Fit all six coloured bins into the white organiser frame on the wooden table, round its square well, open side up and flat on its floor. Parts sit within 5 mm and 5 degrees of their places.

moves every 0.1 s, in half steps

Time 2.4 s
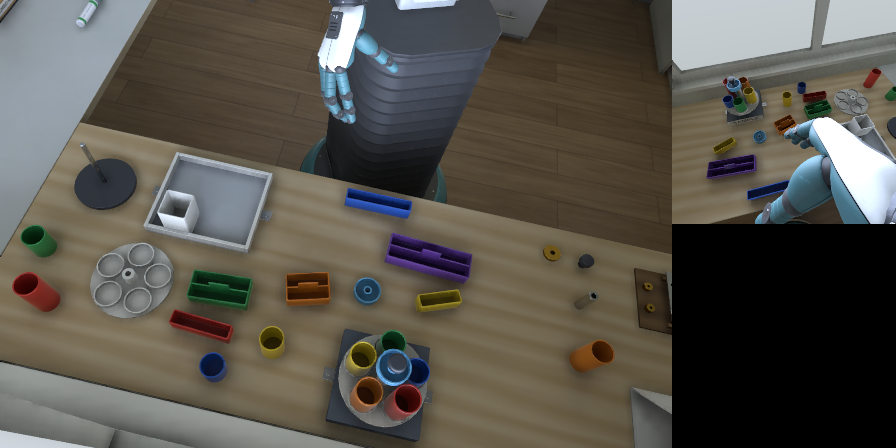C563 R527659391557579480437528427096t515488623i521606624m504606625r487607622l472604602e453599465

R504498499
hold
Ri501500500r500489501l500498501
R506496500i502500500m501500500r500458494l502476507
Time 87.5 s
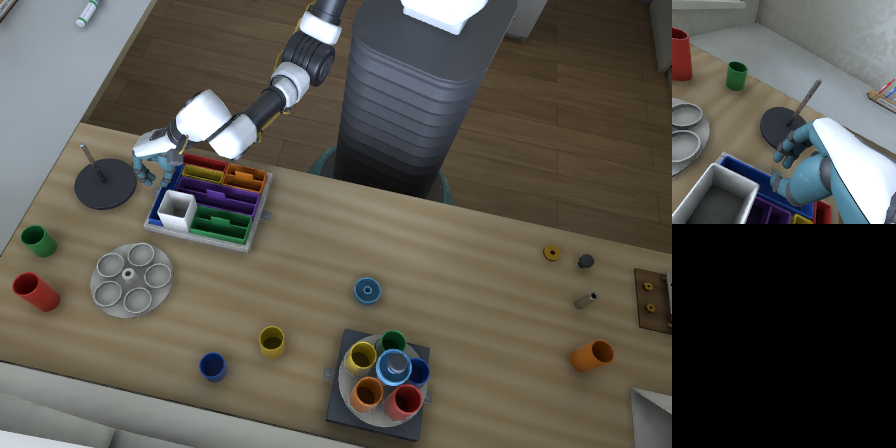C563 R425729388490597478402495521018t515530625i524563626m507564625r490540565l479539559e502705455

R525428548476498506500m500509500
R529434555474498505500
R526450548480498505500
R522468535487500503500
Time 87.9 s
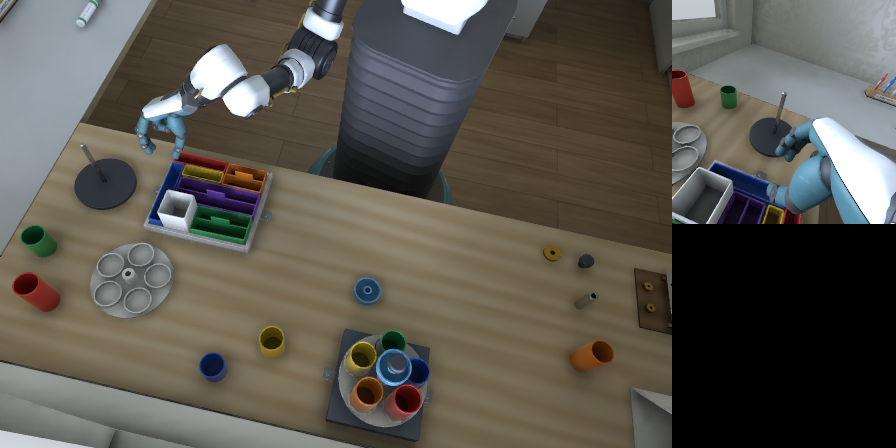C563 R430716398487591461402495521036t515521625i524572626m507572625r490540566l479539559e504712468

R513482520494500500500
R506490508
hold
hold
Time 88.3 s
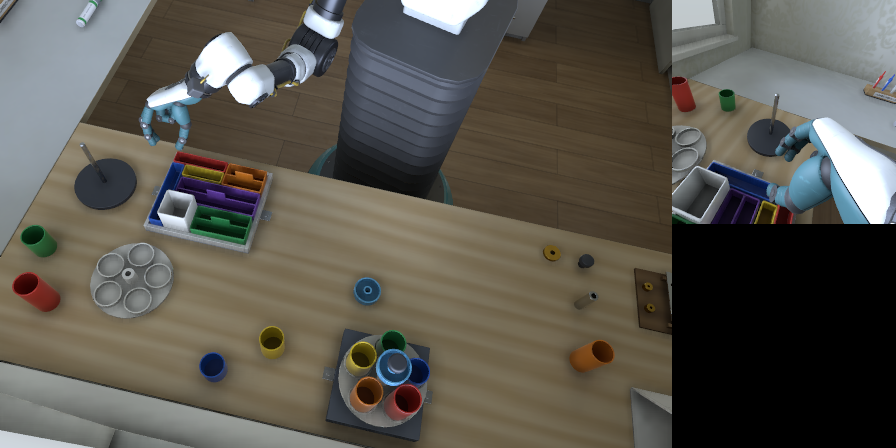C563 R431714401487590459402495521036t515521625i524572626m507572625r490540566l479539559e504713470

hold
hold
hold
hold
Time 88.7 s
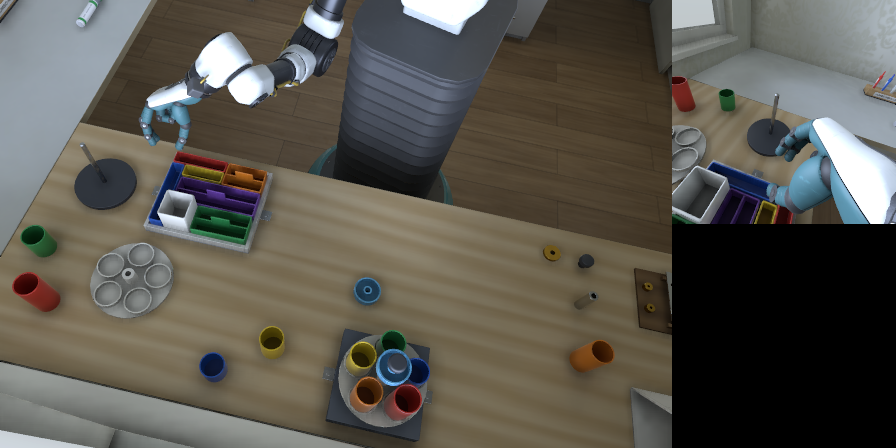C563 R431714401487590459402496521036t515521625i524572626m507572625r490540566l479539559e504713470

hold
hold
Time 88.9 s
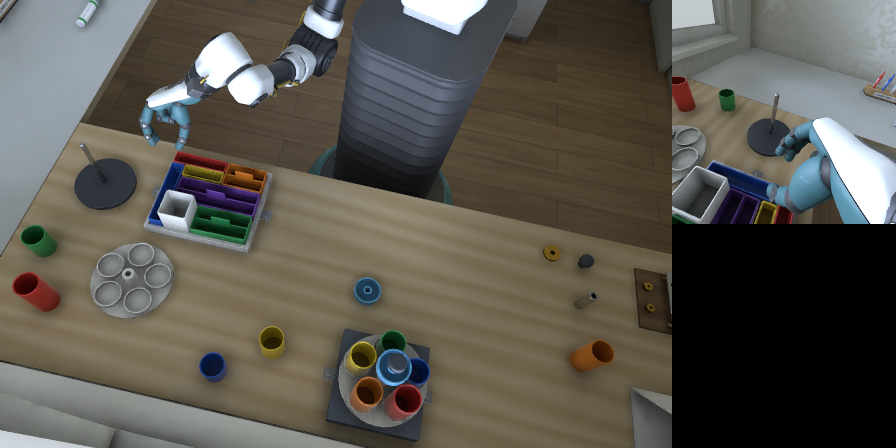C563 R431714401487590459402496521036t515521625i524572626m507572625r490540566l479539559e504713470

hold
hold
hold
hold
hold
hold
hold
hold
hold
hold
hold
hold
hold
R502496501499500502500
done
